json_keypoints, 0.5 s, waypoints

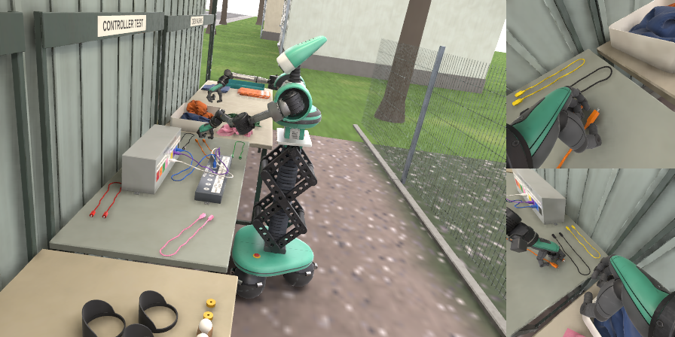R 488 -413 1035, -15 25 -96, 87 49 -1, 16, tips 17 25 107, 17 68 108, 6 44 75, -10 41 66, -21 39 60. L 503 -219 843, -5 -27 -96, -99 14 1, 16, tips 17 -25 107, 17 -69 108, 6 -44 74, -10 -40 66, -21 -39 59. Base. Camera 198 2245 1646, -1 -93 -36, -99 -4 13
{"right": {"points": [506.3, -443.2, 1149.8, 472.7, -422.1, 1035.1, 504.1, -404.2, 1034.9], "thumb": [17.0, 25.0, 106.5], "index": [17.2, 68.5, 107.8], "middle": [5.8, 43.8, 74.6], "ring": [-9.8, 40.5, 66.1], "little": [-21.5, 39.2, 59.6]}, "left": {"points": [508.8, -186.5, 958.2, 485.1, -216.5, 843.0, 521.1, -221.6, 842.7], "thumb": [17.3, -24.9, 106.5], "index": [17.3, -69.1, 107.7], "middle": [6.5, -43.6, 74.1], "ring": [-10.1, -40.3, 66.4], "little": [-21.1, -39.0, 59.4]}, "base": [0.0, 0.0, 0.000]}

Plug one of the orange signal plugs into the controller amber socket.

{"right": {"points": [506.2, -442.9, 1149.8, 473.0, -421.7, 1035.1, 503.8, -404.3, 1034.9], "thumb": [16.2, 25.1, 106.4], "index": [17.2, 68.8, 108.4], "middle": [5.6, 43.8, 75.3], "ring": [-9.8, 40.5, 65.8], "little": [-21.1, 39.5, 58.7]}, "left": {"points": [516.5, -187.9, 948.4, 493.2, -218.1, 833.2, 528.9, -224.0, 833.2], "thumb": [17.2, -24.8, 106.6], "index": [17.3, -69.2, 107.6], "middle": [6.5, -44.0, 73.3], "ring": [-10.2, -40.4, 65.7], "little": [-20.7, -39.1, 59.6]}, "base": [0.0, 0.3, 0.000]}
